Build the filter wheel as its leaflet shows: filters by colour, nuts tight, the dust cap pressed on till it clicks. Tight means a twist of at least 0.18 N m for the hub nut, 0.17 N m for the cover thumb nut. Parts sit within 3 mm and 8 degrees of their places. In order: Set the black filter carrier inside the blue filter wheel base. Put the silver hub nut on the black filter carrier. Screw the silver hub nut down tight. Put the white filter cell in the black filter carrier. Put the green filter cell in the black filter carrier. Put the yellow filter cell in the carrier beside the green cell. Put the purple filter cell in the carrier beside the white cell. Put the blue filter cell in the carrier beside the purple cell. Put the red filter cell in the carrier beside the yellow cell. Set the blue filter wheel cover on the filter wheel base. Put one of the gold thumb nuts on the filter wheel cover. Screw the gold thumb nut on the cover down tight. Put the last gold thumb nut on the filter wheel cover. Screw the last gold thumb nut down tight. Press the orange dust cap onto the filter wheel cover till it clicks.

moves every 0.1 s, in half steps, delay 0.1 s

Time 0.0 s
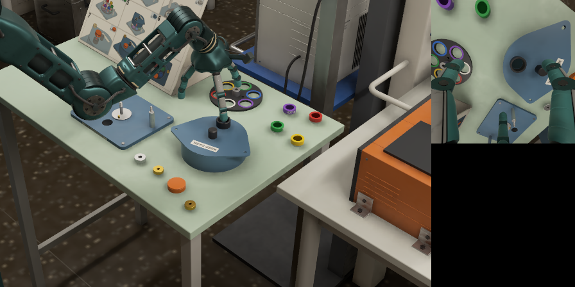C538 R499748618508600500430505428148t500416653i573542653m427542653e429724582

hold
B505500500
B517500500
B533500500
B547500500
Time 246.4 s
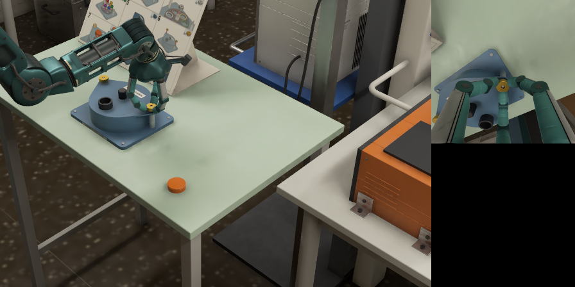C538 R460755619499600499453499412019t500482651i515509651m484509651e398704564

Rt500499500i501500500m499500500
Rt500498500m499501500
R500500500498492500500t500498500i501501500m499501500
R500500500498454500500t500498500i502501500m498501500
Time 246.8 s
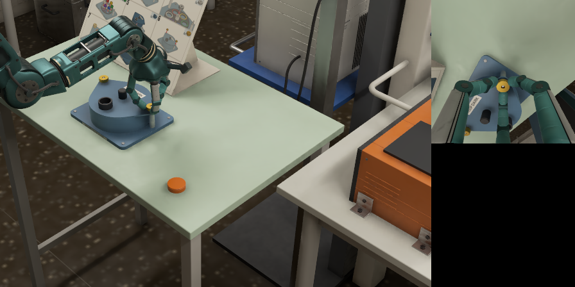C538 R460755619500600500436500423023t500480652i517510652m482510652e397704564

R498500500500412502500t500497500i504502500m497502500
R500500500500388502500
R502500500500384500500t500497500i503502500
R502500500502384500500i502501500m498501500
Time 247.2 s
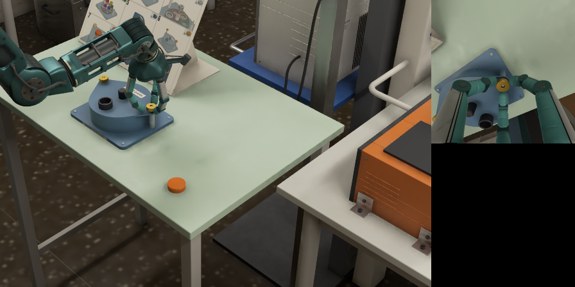C538 R460755619500600499493499400030t500477652i520512652m480512652e405701566

R500500500502384502500t500501501i498499501m502499501
R500500500500384502500t500503501i497498501m504498501
R500500500500392502500t500504500m504498500
R500498502500430502500t500505500i495497500m505497500
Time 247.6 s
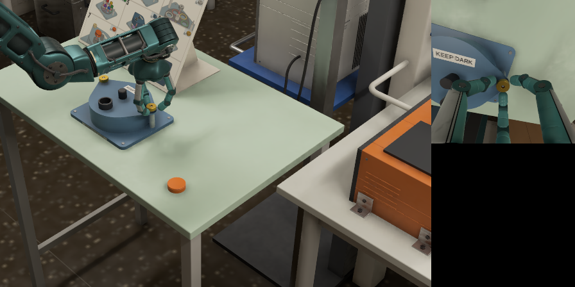C538 R460755619501600500569499427028t500478653i519511653m481511653e417691572

Rt500503499i496498498m504497498
R500500500500496500500t500507497i490494495m510494495
Rt500509495i488493493m514492492
Rt500508497i490494495m512493494
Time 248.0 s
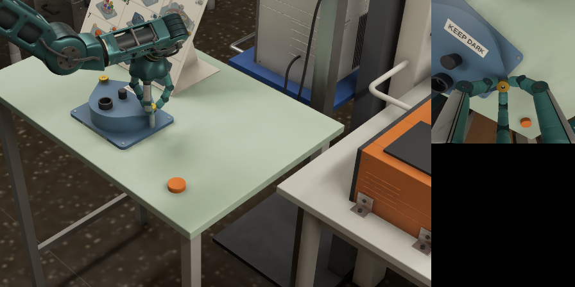C538 R460755619500600500583500444021t500481652i516509652m484509652e419689574

R500498500500508500500t500507497m511494495
R500498500500546500500t500508497i490494495
R500498500500588500500m511493494
R500498500500612500500t500507497
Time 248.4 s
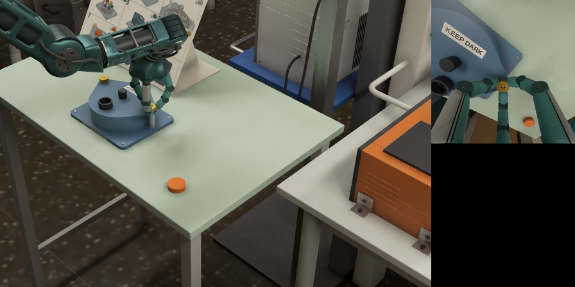C538 R460755619500600500569500427020t500482652i515509652m484509652e414694571

R500498500500616500500t500508496i489494494m512493493
R498498500500616498500t500509496i488493494m514492493
R498498500500616498500t500510495i487492493m515491492
R498498500500616498500
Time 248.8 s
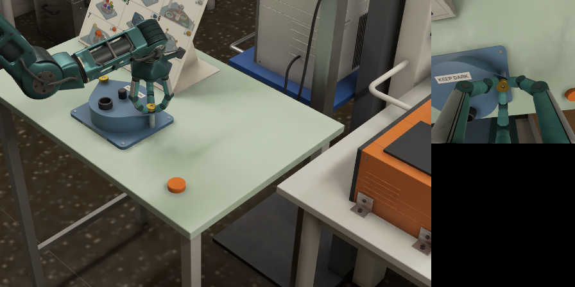C538 R460755619500600499503499400020t500482652i515509652m484509652e405701566

R500498500500608498500t500508496i490494495m511493494
R500498500502570498500t500503499i497498498m504498498
Rt500499500i501500500m499500500
R500498500500504500500t500498500i501501500
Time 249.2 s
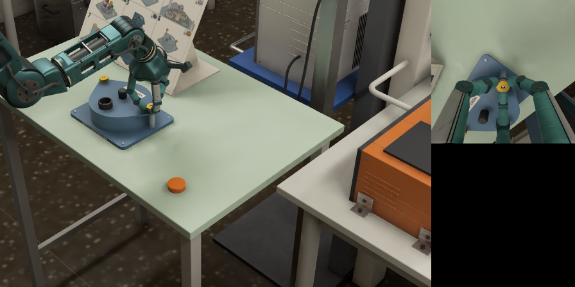C538 R460755619500600501436501423021t500481652i516509652m484509652e397704564

R500500500498492500500t500498500i501501500m499501500
R500500500498454500500t500498500i502501500m498501500
R498500500500412502500t500496500i504502500m495503500
R500500500500388502500t500496500i504502500
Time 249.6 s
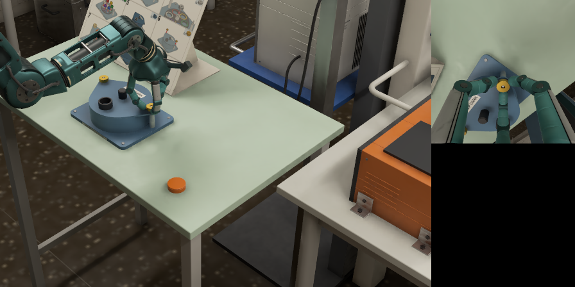C538 R460755619500600500453500412026t500479652i518510652m482511652e399703564

R502500500500384500500t500496500i504502500
R502500500502384500500
R500500500502384502500t500502501i498499501m503498500
R500500500500382502500t500504501i496498501m504497500
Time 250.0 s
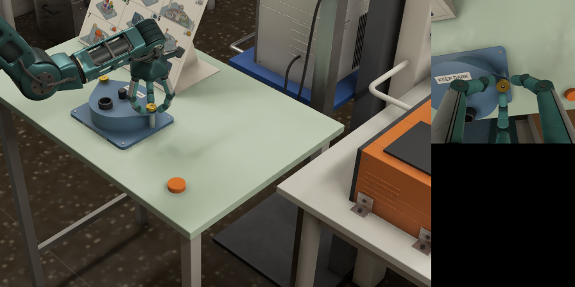C538 R460755619501600500533500406035t500474652i522513652m478513653e411697568

R500500500500390502500i496498500
R500498502500430502500t500505500i495497500m505497500
Rt500503499i496498498m503498499
Rt500509496i489493495m511494495
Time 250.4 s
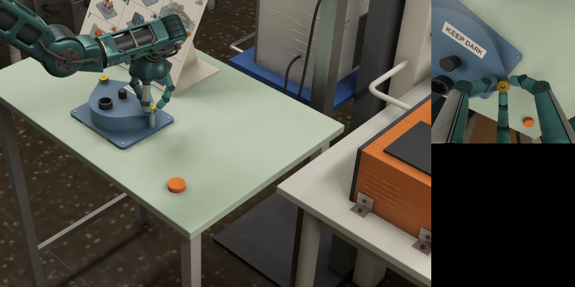C538 R460755619500600500582500443024t500480653i517510653m482510653e419689574

R498500498500508500500t500509496i488493494m512493494
R500500500500548500500i490494495
R500500500500590500500i490494495
R498498498500612500500
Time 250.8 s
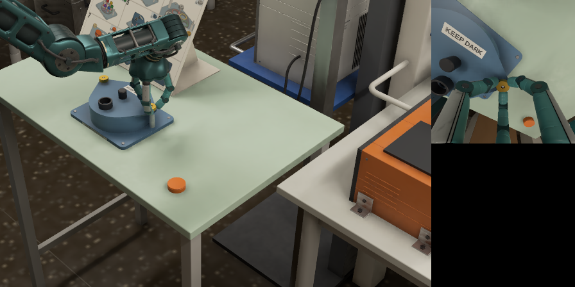C538 R460755619500600500568500427020t500482652i515509652m484509652e414694571

R498498500500616500500t500508496i489494494m512493494
R498500500500616500500t500510495i488493493m513493493
R498500500500614498500t500511495i486492492m513492492
R498500500500614498500
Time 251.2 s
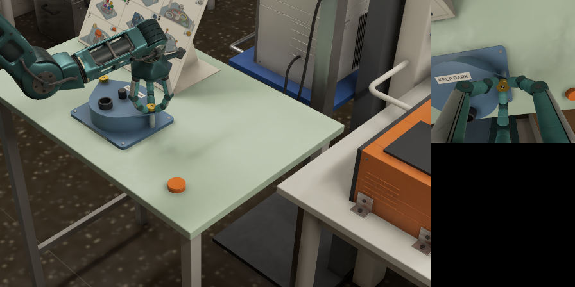C538 R460755619499600499492499400019t500482652i515509652m484509652e402702565

R500498500500608498500t500508497i490494495m510494495
R500498502500570498500t500503499i496498499m503498499
Rt500499500i501500500m499500500
Rm499501500
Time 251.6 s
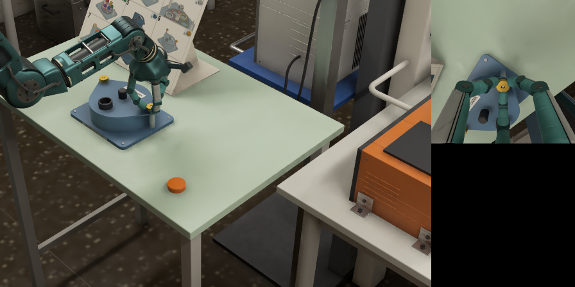C538 R460755619500600501436500423021t500481652i516509652m484509652e397704564

R500500500498492500500t500498500i501501499m498501500
R500500500498454500500t500497500i501501500m498501500
R498500498500412500500t500495500i504502500m496502500
R500500498500388500500i505503500m496502500
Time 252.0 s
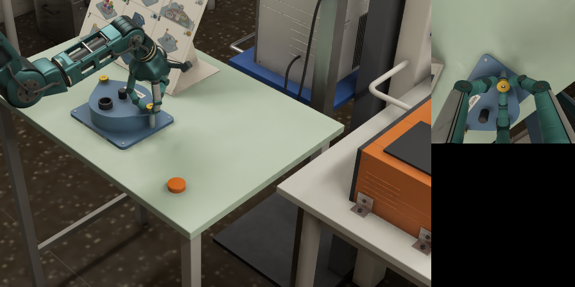C538 R459755619500600500454500411026t500478652i518510652m482511652e399703564

R502500500500384500500t500497500
R504500501500384500500m498501500
R502500500502384502500t500502500i498499500m502499500
R500500500500384502500t500504500i497498500m504498500
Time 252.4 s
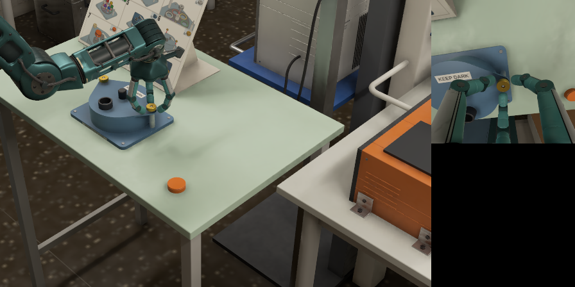C538 R460755619501600500534499406034t500475652i523513652m478513652e411697568

R500498500500392502500
R500498500500430502500t500504500i496498500m504498500
Rt500504500m504498500
Ri496498500
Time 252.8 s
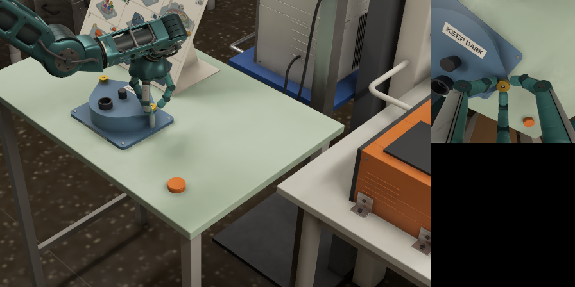C538 R460755619500600500582500443025t500480652i519511652m482510652e419689574

R500500500500508500500t500502499i497498499m504498498
R500500500500548500500t500507497i491495496m510494495
R500500500500590500500t500508496i490494495m511493494
R500500500500612500500t500508496i490494495m512493494
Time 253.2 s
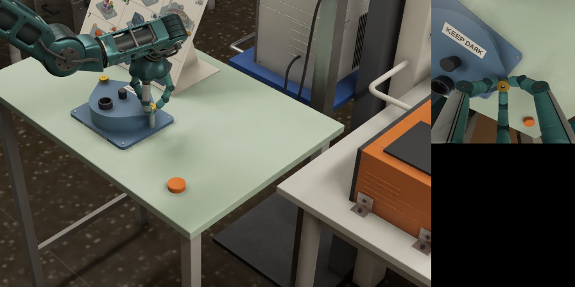C538 R460755619500600500568500427020t500481652i516509652m484509652e414694571

R500500500500616498500t500509496i490494494m513493493
R498500500500616498500t500510495i489493493m514492492
R498500500500614498500t500511495i487493493m515491491
R500500500500614500500t500513494i486492492m516490490
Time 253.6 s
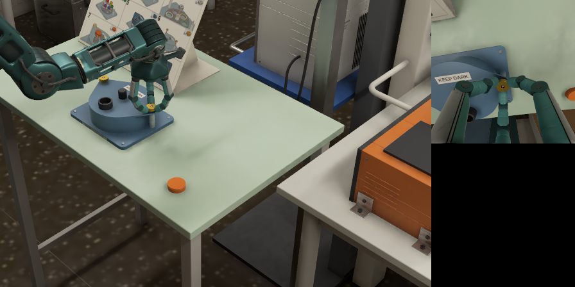C538 R460755619500600500492499400019t500482651i515509651m485509652e402702565

R500498500500608500500t500510496i489493494m513492493
R500498500500570498500t500503499i496498498m504497498
Rt500499500i501500500m499500500
Rt500498500i501501500m499501500
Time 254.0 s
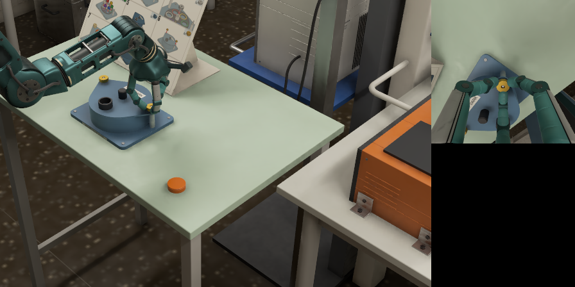C538 R460755619500600500436500423020t500481652i516509651m484509652e397704564

R500500500500492500500t500498500i501501500m499501500
R500500500500454500500t500498500i502501500m499501500
R500500500500412500500t500497500i503502500m497502500
R500500500500388500500
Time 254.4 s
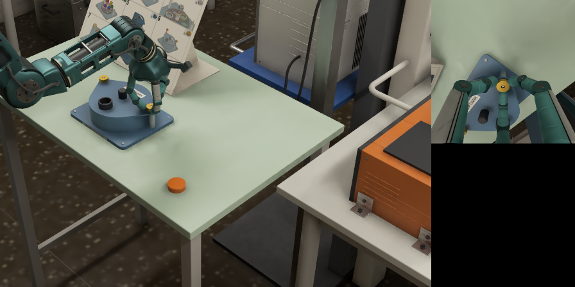C538 R460755619500600500453500412025t500479652i518510651m482510652e399703564

R500500500500384502500t500498500i502501500m497502500
R502500500500384502500t500498500i502501500
R502500500502384502500t500501501i499500501m502499501
R500500502502384502500t500503501i498499501m504498501
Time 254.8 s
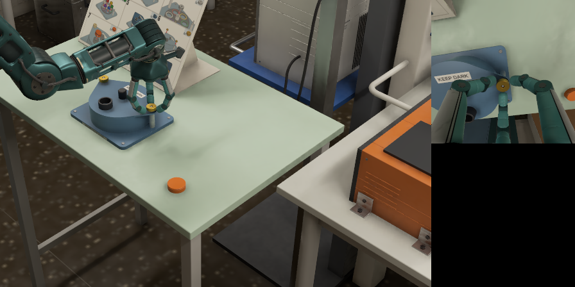C538 R460755619501600499534499406031t500476652i520512651m479512652e411697569

R500498500500392500500t500504500m504498500
R500498500500430500500t500505500i496498500m505497499
R498498500500472502500t500502499i498499499
Rt500506497i492495496m509495495
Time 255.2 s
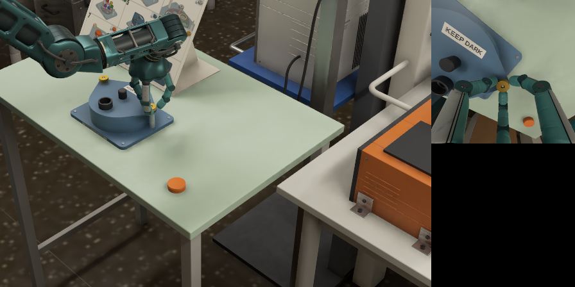C538 R460755619500600500582500443023t500480653i518510652m483510653e418690574

Rt500508496i490494495m511494494
Ri489494495m512493494
Rt500509496i488493494m512493494
R500498500500526500500
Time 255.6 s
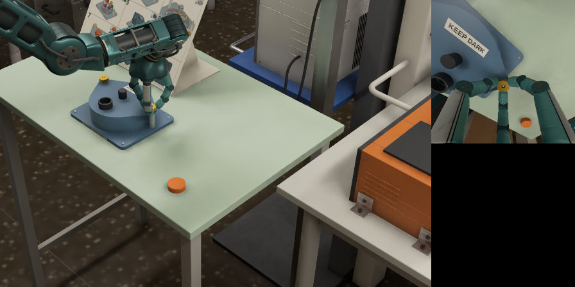C538 R460755619500600500583500443020t500481651i516509651m485509652e419689574

R500500500500570500500
R500500500500602498500i490494494
R500498500500614498500t500509496i489494494m513492493
R500498500500616500500t500511495i488493493m515491492
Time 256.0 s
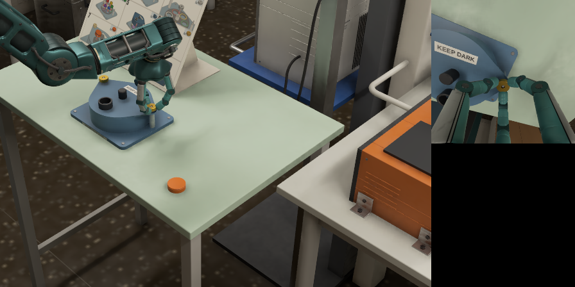C538 R460755619500600500543500410019t500482651i516509651m485509652e409698568

R500500500500616500500t500512495i486492492m516490491
R500500500500616498500t500513494i485491491m517490490
R500498500500616498500
R500498500502590498500t500506497i492495496m509495495
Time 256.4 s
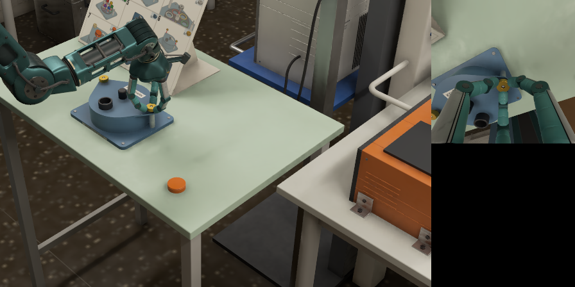C538 R460755619500600499462499408019t500482651i515509651m485509652e399703564

R500498500502546498500t500500499i500500501m500500501
Rt500499500i501500500m499500500
Rt500498500i501501500m499501500
R500500500498474500500t500498500i502501499m499501499
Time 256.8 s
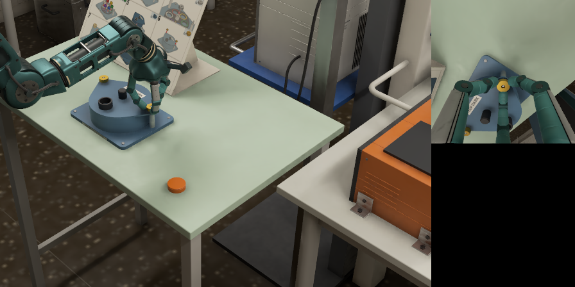C538 R460755619500600501435501424023t500481651i517510652m483510653e397704564

R500500500498430502500t500497500i502501499m498501499
R500502500498398502500t500497500i503502500m497502499
R500502500500386500500t500497500m496502500
R500500500502384500500t500497501i503502501
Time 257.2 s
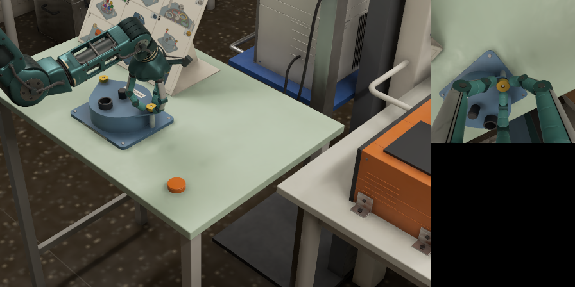C538 R459755619500600499482499402028t500477652i519511651m481511651e403702565

R502498500502384502500m498501501
R502498500502384502500t500503501i498499501m503498501
R500500500500384502500t500504500
R500500500500408502500t500505500i496498500m504498500
